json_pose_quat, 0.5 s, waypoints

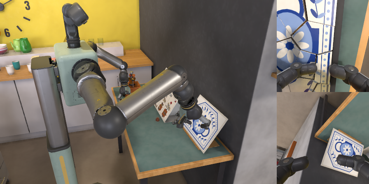R 466 -481 342, 45 14 -88, -47 88 -10, 41, tips 0 -30 130, 23 100 132, 0 28 131, -23 102 129. L 439 409 23, -2 -10 -99, -99 15 0, 17, tips 0 19 129, 23 -103 128, 0 -16 131, -23 -103 129. Base. Camera -64 -1133 903, 34 83 -44, 92 -38 -3
{"right": {"position": [0.466, -0.481, 0.342], "rotation": [0.242, -0.249, 0.938, 0.010], "gripper": 0.041, "thumb": [0.000, -0.030, 0.130], "index": [0.023, 0.100, 0.132], "middle": [0.000, 0.028, 0.131], "ring": [-0.023, 0.102, 0.129]}, "left": {"position": [0.439, 0.409, 0.023], "rotation": [0.040, 0.650, -0.758, 0.035], "gripper": 0.017, "thumb": [0.000, 0.019, 0.129], "index": [0.023, -0.103, 0.128], "middle": [0.000, -0.016, 0.131], "ring": [-0.023, -0.103, 0.129]}, "base": [0.000, 0.000, 0.000]}

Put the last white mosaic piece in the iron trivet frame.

{"right": {"index": [0.023, 0.103, 0.128], "ring": [-0.023, 0.103, 0.129]}, "left": {"gripper": 0.019, "thumb": [0.000, 0.020, 0.129], "index": [0.023, -0.104, 0.128], "middle": [0.000, -0.017, 0.131], "ring": [-0.023, -0.104, 0.129]}}
